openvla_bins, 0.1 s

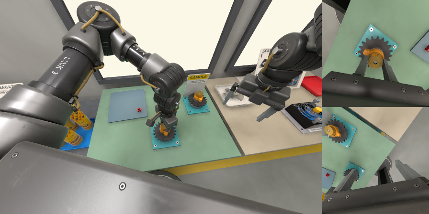R 297 8 408, 0 60 80, 79 49 -37, 110. L 21 92 556, 0 60 80, -50 -70 52, 39. Camera 1436, 0 -60 -80

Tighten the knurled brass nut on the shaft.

128 128 128 128 128 128 255 128 128 128 128 154 163 0
